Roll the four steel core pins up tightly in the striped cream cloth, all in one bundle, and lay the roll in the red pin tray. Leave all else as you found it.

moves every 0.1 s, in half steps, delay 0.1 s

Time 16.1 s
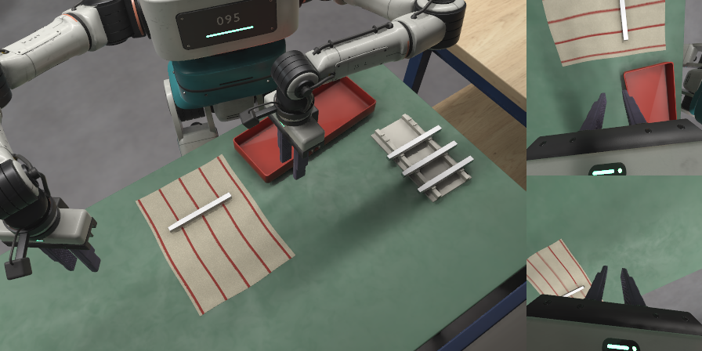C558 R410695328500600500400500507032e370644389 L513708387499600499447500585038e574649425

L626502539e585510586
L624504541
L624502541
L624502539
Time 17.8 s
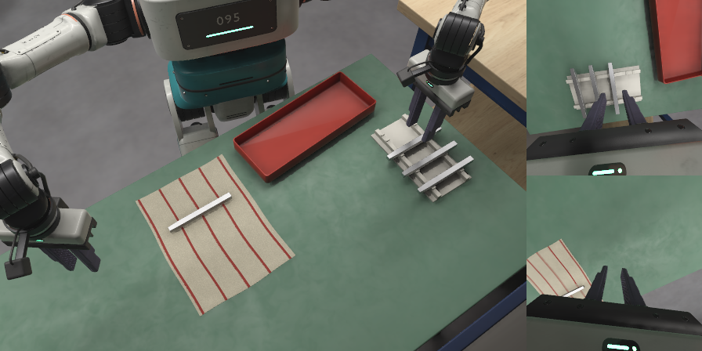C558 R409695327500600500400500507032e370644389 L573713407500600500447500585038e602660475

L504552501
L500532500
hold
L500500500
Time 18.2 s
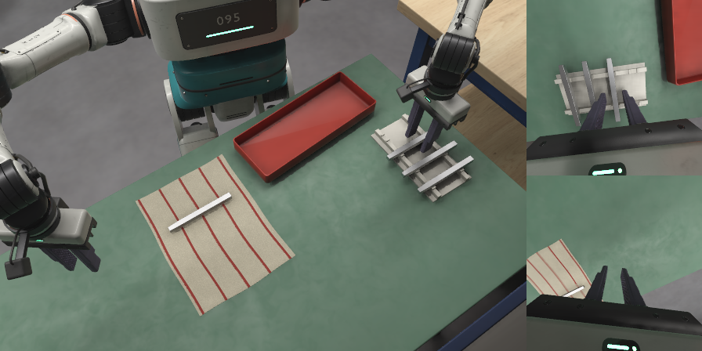C558 R410695327500600500400500507032e370644389 L574721407500600500447499585038e602662476

hold
L500500500500500500462
hold
hold
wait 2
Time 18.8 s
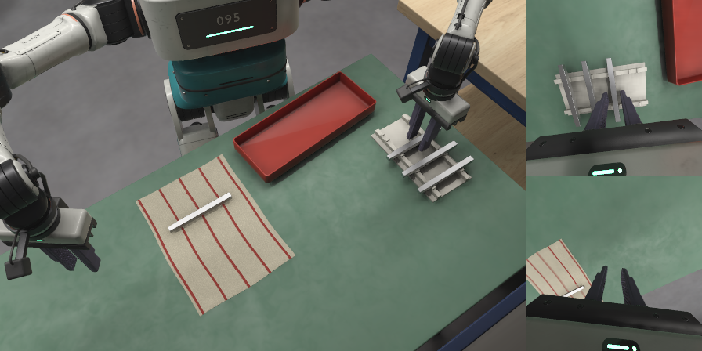C558 R410695328500600500400500507032e370644389 L574721407499600500447499585012e602662476

hold
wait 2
L498474499
L491448495
L462440487
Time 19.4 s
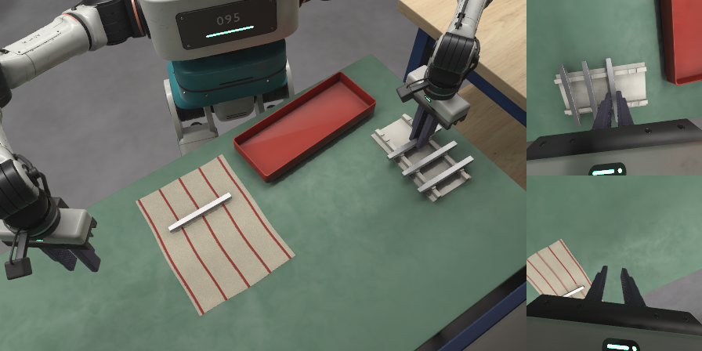C558 R410695327500600500400500507032e370644389 L574718407499600500447500585011e602661475

L430448477
L403470469e481474422
L387488465e474472413
L382498463e465478406
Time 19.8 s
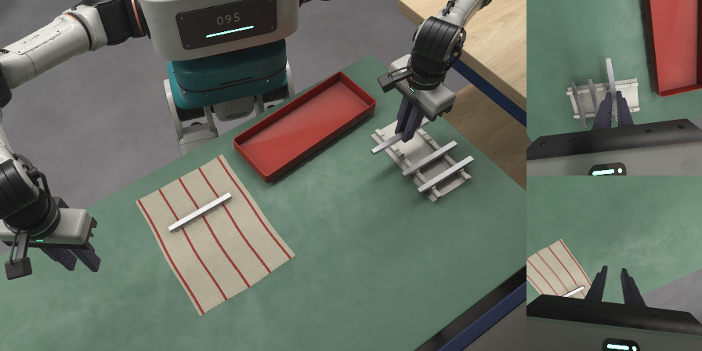C558 R410695327500600500400500507032e370644389 L557709401500600501447500585011e598655459

L382498461e455482403
L380498461e447480405
L380498462e437480409
L382498463e430484413
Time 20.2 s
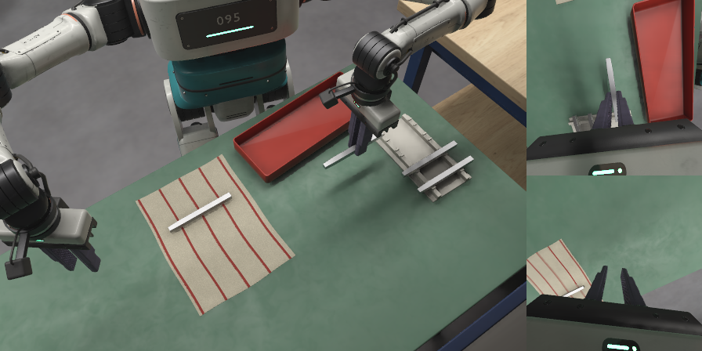C558 R410695327500600500400500507032e370644389 L531709393500600501447499585011e586651437

L382498461e419484416
L382498461e416486425
L382498461e408488431
L382496461e403490440
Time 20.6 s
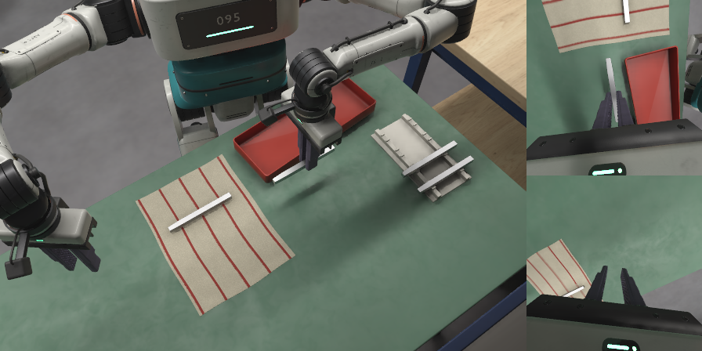C558 R410695327500600500400500507032e370644389 L505708385500600501447499585011e567647420

L382498461e395494446
L382498461e390496455
L382498461e385498464
L383498459e380498475
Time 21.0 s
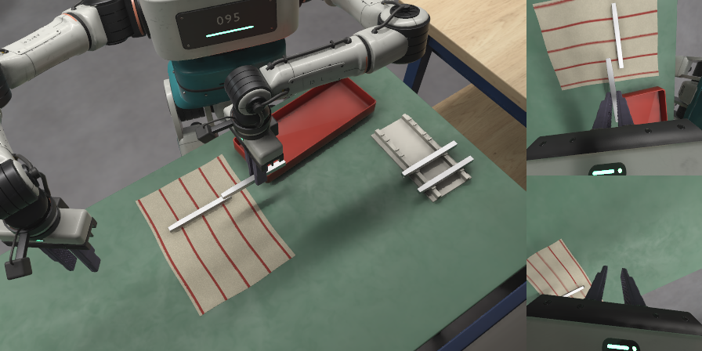C558 R410695327500600500400500507032e370644389 L479708377500600501447499585011e542647410

L389502461
L415524471
L445548480
L477550487
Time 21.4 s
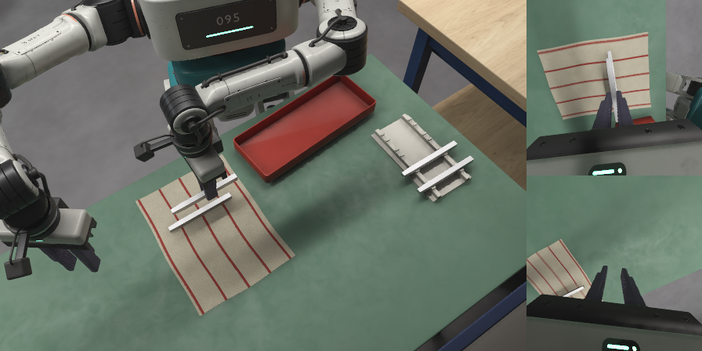C558 R409695328500600500400500507032e370644389 L456714370500600501447499585011e521650407

L495540494
L501532498
L502526499
L502516499
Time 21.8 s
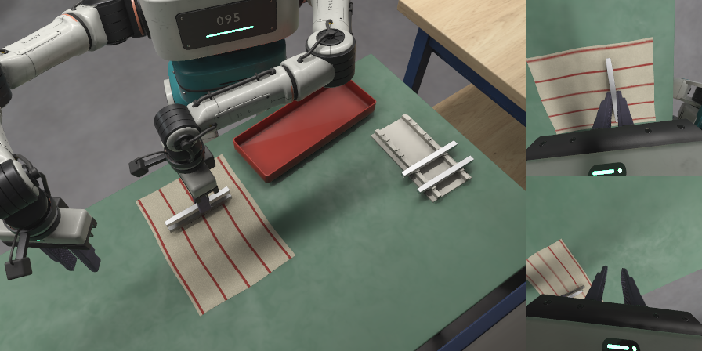C558 R410695327500600500400500507032e370644389 L455721369500600500447499585011e521655406

hold
hold
hold
L500500500500500500527
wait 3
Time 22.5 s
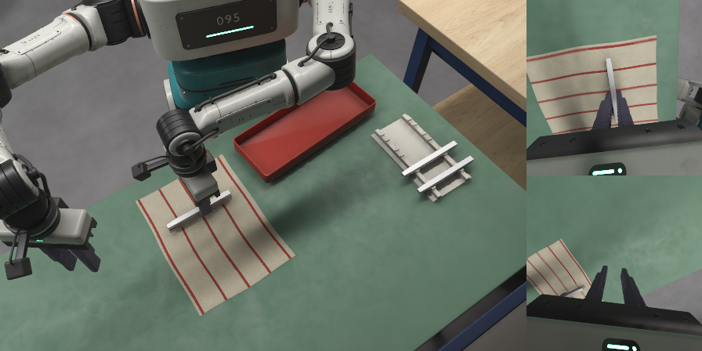C558 R410695328500600500400500507032e370644389 L456722369500600500447499585020e521655406

hold
hold
L500486500
L500460500e497476503
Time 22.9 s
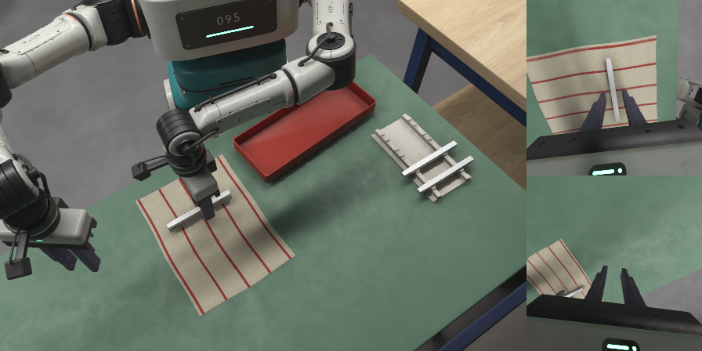C558 R410695327500600500400500507032e370644389 L456721369500600500447499585038e521654406

L516440503e511462505
L541434508
L573450515
L604476522
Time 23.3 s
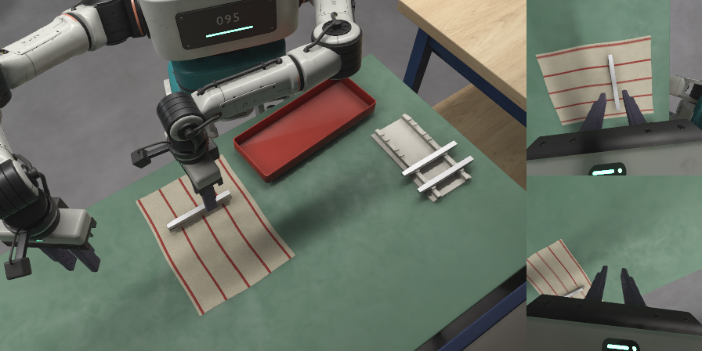C558 R409695328500600500400500507032e370644389 L462709370499600500447500585038e530647408

L622496525e621494521
L626502527
L625502529
L627502529
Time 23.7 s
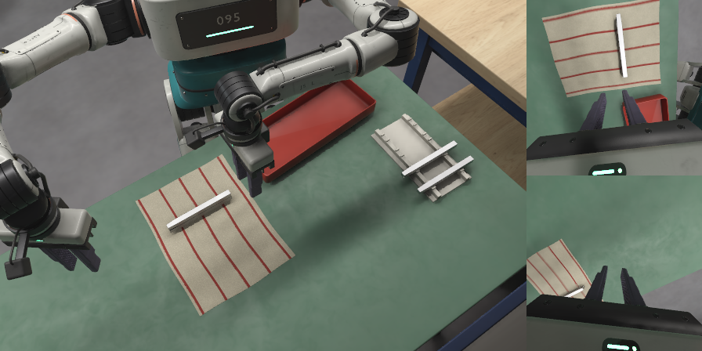C558 R410695328500600500400500507032e370644389 L488708376499600499447500585038e556647414

L628504527e602506557
L628504527
L627502529
L627502529
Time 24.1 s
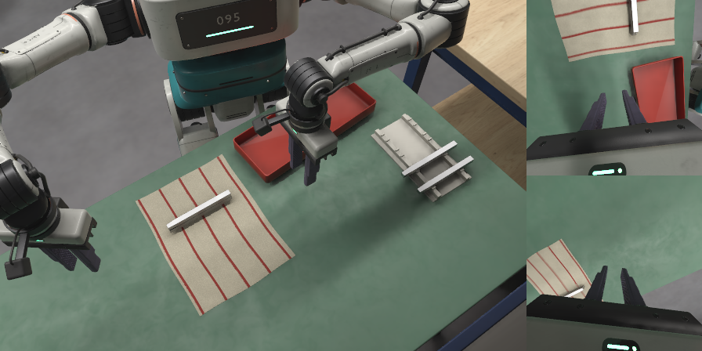C558 R410695328500600500400500507032e370644389 L515708382499600500447500585038e578650429

L626502527e570512579
L626502527e563510583
L626500527e553514580
L626500527e545516580
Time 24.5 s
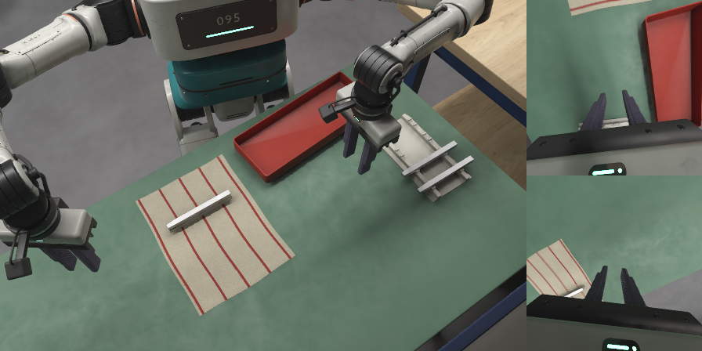C558 R410695328500600500400500507032e370644389 L546708388499600500447499585038e593653447

L624502526e536514575
L619502527
L604500522
L582500518
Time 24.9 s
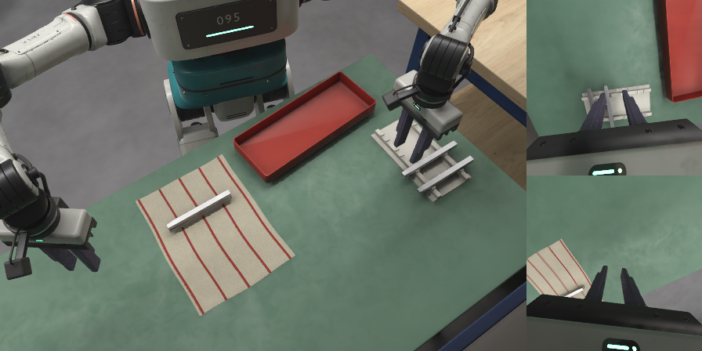C558 R410695328500600500400500507032e370644389 L570708394499600500447499585038e599656463

L551502511
L522504504
L504504499
hold
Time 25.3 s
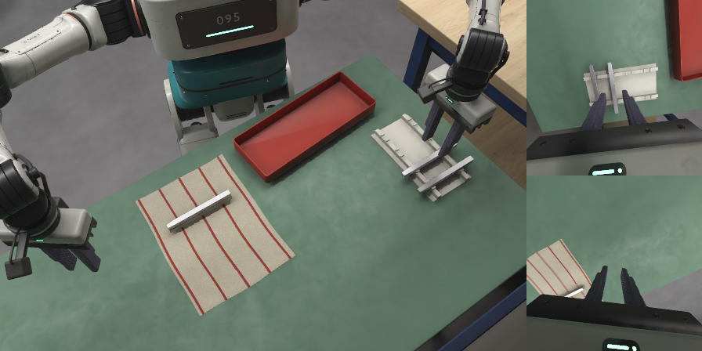C558 R410695328500600500400500507032e370644389 L579709396499600500447499585038e600657466

hold
hold
L506524502
L512548503
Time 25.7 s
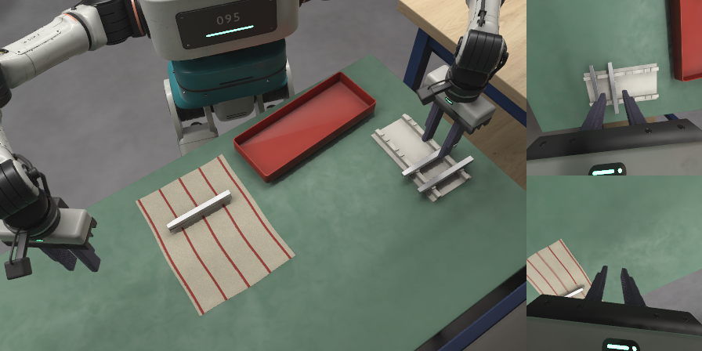C558 R409695328500600500400500507032e370644389 L579710395500600500447500585038e600658466

L510556503
L504550501
L500532500
hold
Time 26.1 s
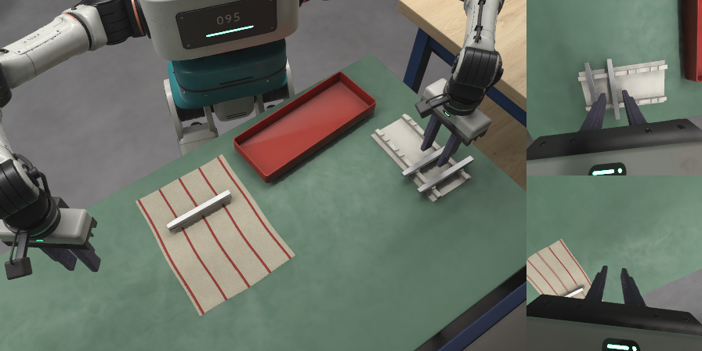C558 R410695328500600500400500507032e370644389 L580721396499600501447499585038e601661468

L500500500
hold
L500500500500500500462
hold
hold
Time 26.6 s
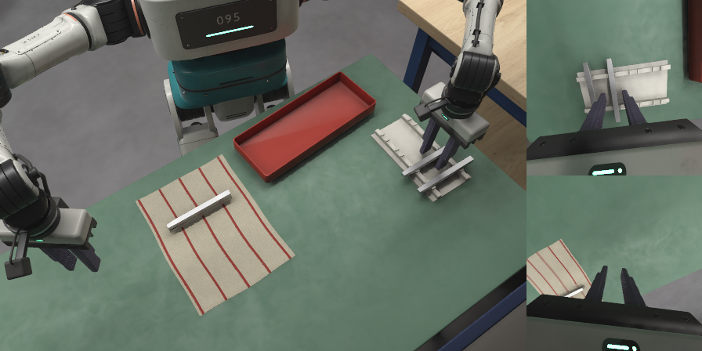C558 R410695328500600500400500507032e370644389 L580721396500600500447499585032e601661468

hold
hold
hold
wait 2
L498472499
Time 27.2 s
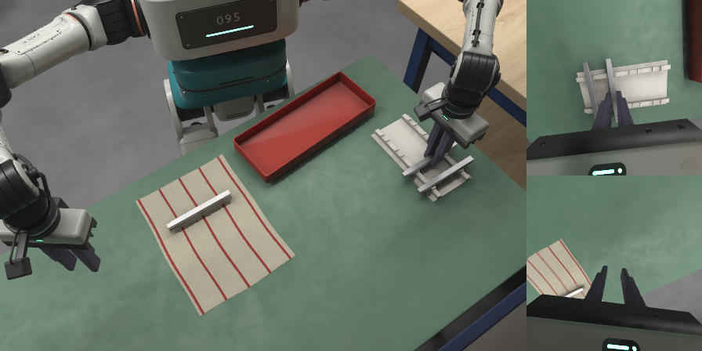C558 R410695328500600500400500507032e370644389 L580721396500600500447499585011e601661468

L490446497e497478495
L460440488
L423450479
L396470471
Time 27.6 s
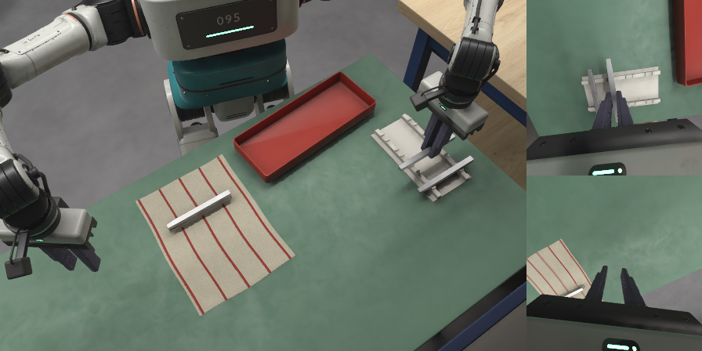C558 R410695328500600500400500507032e370644389 L572710393500600500447500585011e599657462

L382488467
L376498468e463482420
L376500468e457482421
L377498466e448482420
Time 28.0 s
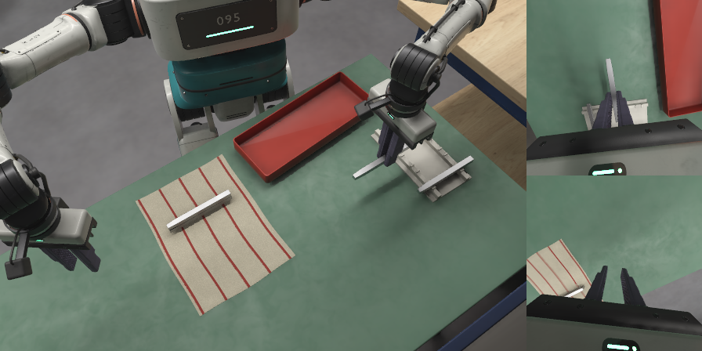C558 R410695328500600500400500507032e370644389 L542709385500600501447500585011e591653444

L377498466e437484417
L379496466e431486421
L378496468e424488425
L376498468e415490429
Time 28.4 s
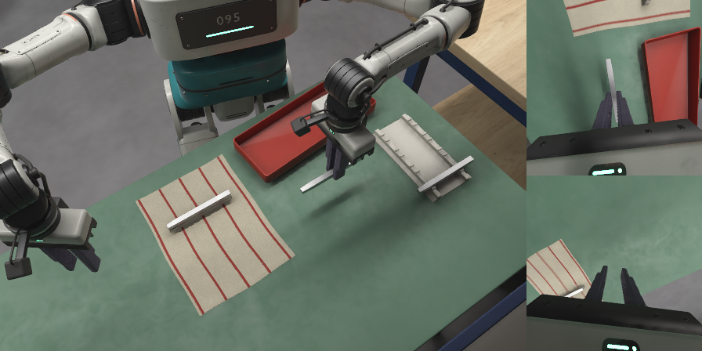C558 R410695327500600500400500507032e370644389 L518708379500600501447499585011e575649426

L377498466e407490435
L377498466e400494441
L379498466e396494450
L379498466e389494459
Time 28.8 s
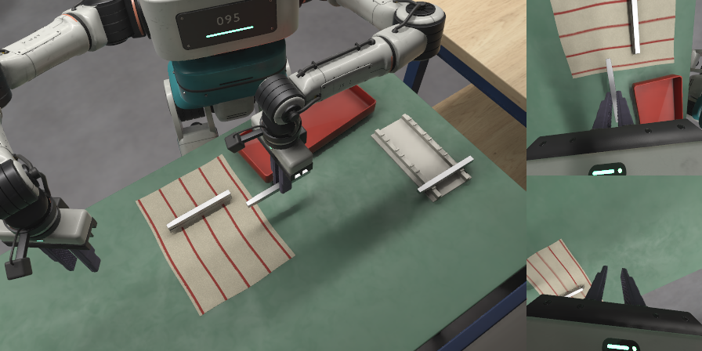C558 R410695327500600500400500507032e370644389 L491708372500600501447499585011e553648413

L379498466e382496467
L379500466e378502476
L389510467e381508486
L421538477
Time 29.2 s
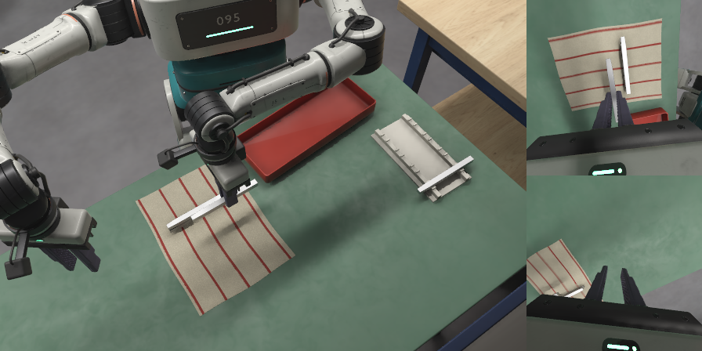C558 R409695327500600500400500507032e370644389 L465709365500600502447499585011e526648407

L460562486
L488560492
L499544496
L502534499
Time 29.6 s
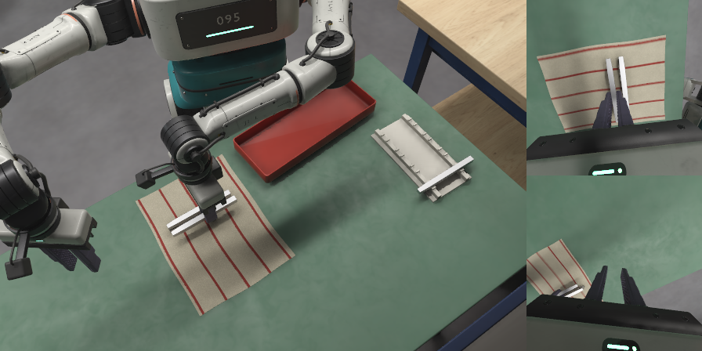C558 R410695327500600500400500507032e370644389 L459721363500600501447499585011e521655406

L502528501
L500516500
hold
hold
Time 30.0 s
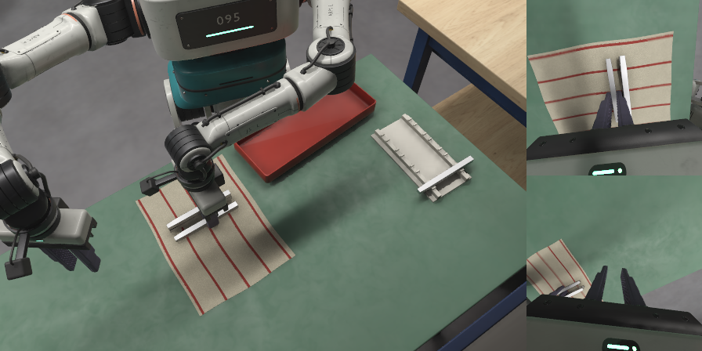C558 R410695328500600500400500507032e370644389 L459725363500600500447499585011e521657406

L502500501500500500510
L502500501500500500506
hold
hold
hold
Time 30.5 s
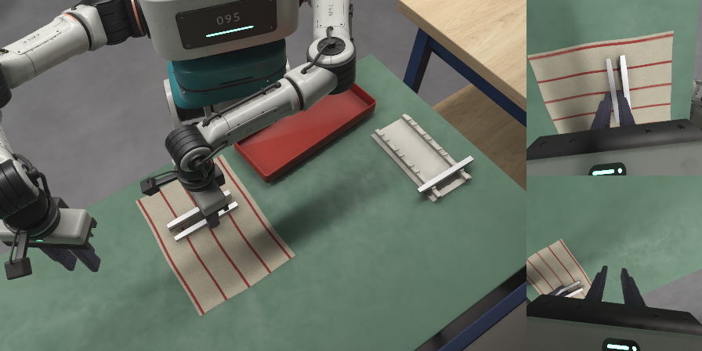C558 R410695328500600500400500507032e370644389 L459725363500600500447499585017e521657406

hold
L500496500
L500474500
L500450500
L506430500e502460507
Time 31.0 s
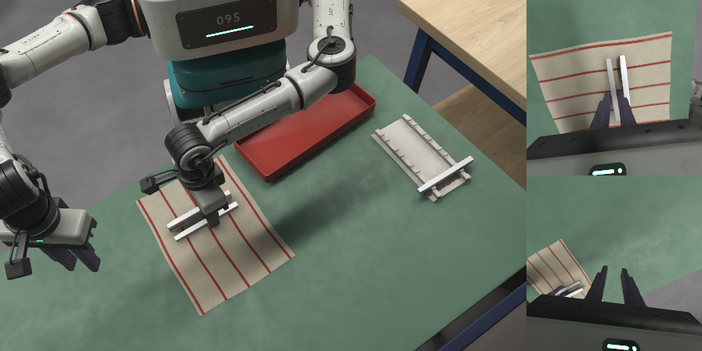C558 R410695327500600500400500507032e370644389 L459721363499600500447499585017e521655406

L522426504e515456506
L562446510e562466508
L597476516
L617494520
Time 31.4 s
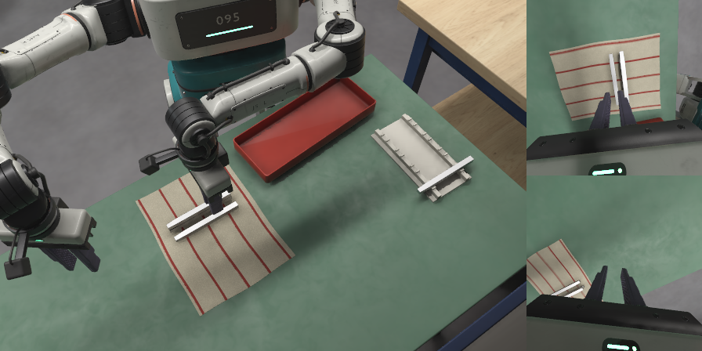C558 R409695328500600500400500507032e370644389 L469708364500600500447500585017e534648408

L621500521
L621502521e609502532
L623504522e603500541
L623502522e597504547
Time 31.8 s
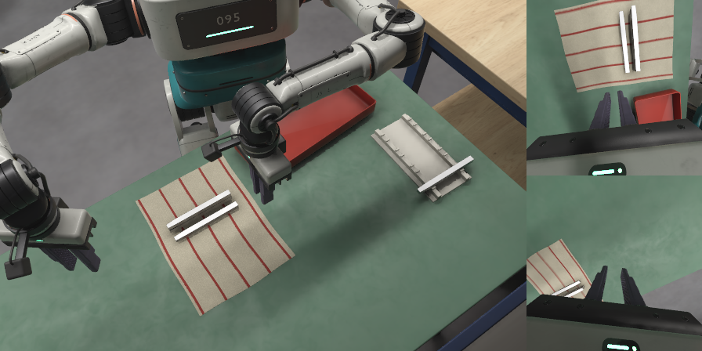C558 R410695327500600500400500507032e370644389 L495708369499600500447500585017e558648415

L623502522e589508551
L621502521e584510556
L621502521e576510560
L621502521e571512565
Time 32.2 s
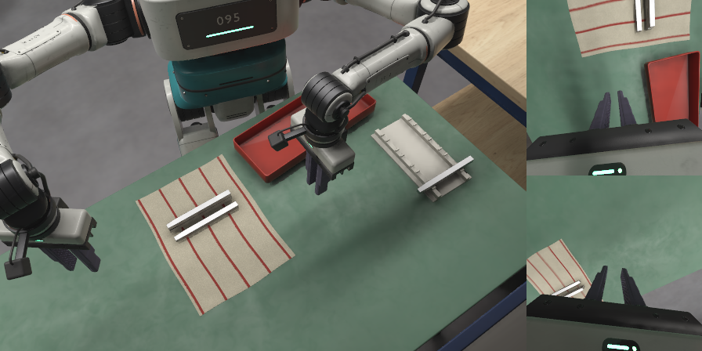C558 R410695328500600500400500507032e370644389 L521708374499600500447500585017e577650428

L621502521e562512564
L621502521e554512564
L619500521e546508564
L619500521
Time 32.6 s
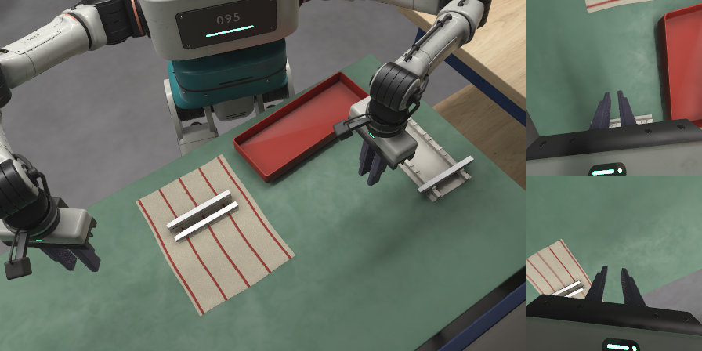C558 R410695328500600500400500507032e370644389 L551708379499600500447499585017e590653442

L619500521
L617500520
L609500520
R500500500 L587502515
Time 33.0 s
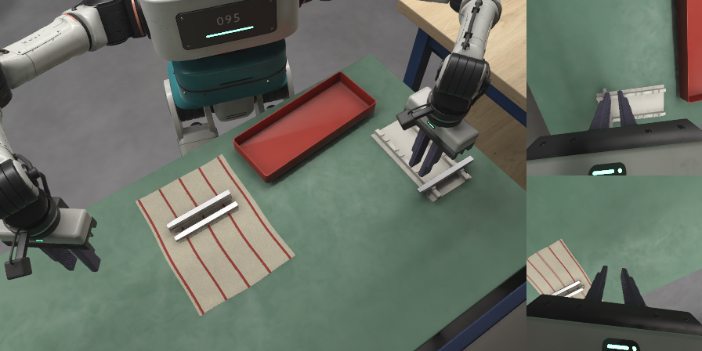C558 R410695328500600500400500507032e370645389 L577708383499600500447499585017e596656454

L564502510
L534502504e504496514
L510504501
hold
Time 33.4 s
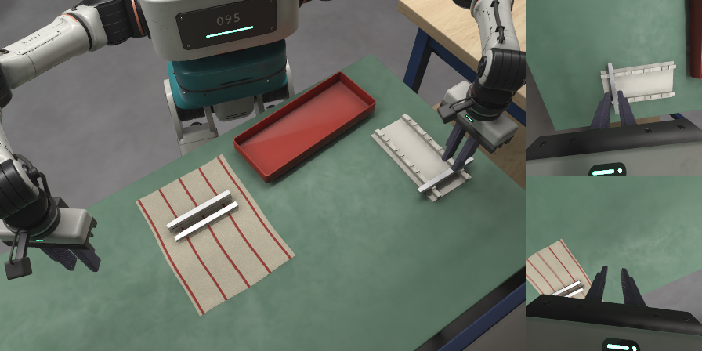C558 R410694328500600500400500507032e370644389 L586709385499600500447499585017e598656457

hold
hold
L500500500500502500521
hold
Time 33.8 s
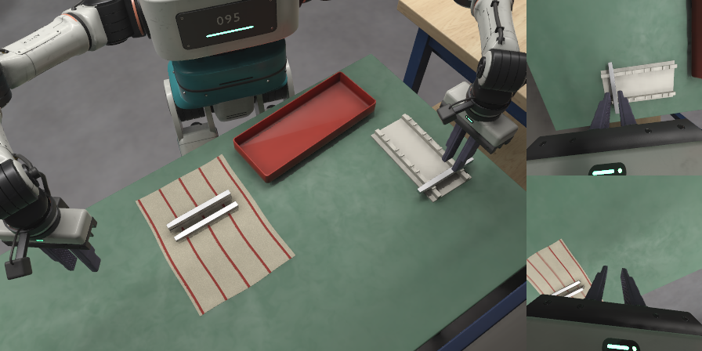C558 R410695328500600500400500507032e370644389 L585709385499600500448499585017e598656457

hold
hold
hold
hold
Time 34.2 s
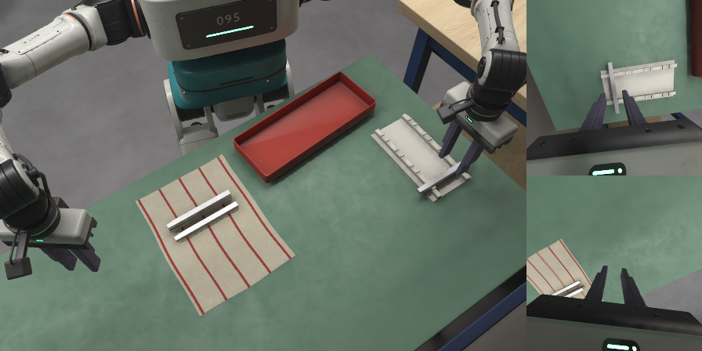C558 R410695328500600500400500507032e370644389 L585709385499600500448499585038e598656457

L500504500
L506524502500498500500
L511546505
L509554505
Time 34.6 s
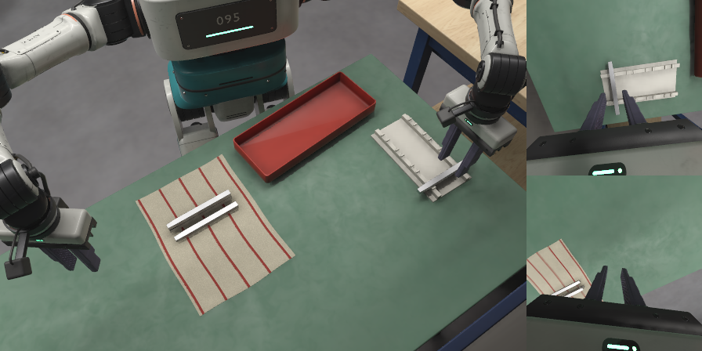C558 R410695328500600500400500507032e370644389 L587714385499600501447499585038e598658458

L503550503
L500530500
L500510500
hold
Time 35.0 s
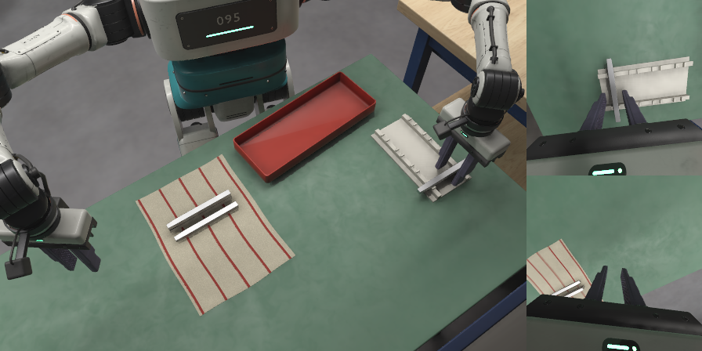C558 R410695328500600500400500507032e370644389 L587721386499600500447499585038e599660459

hold
L500500500500500500462
hold
hold
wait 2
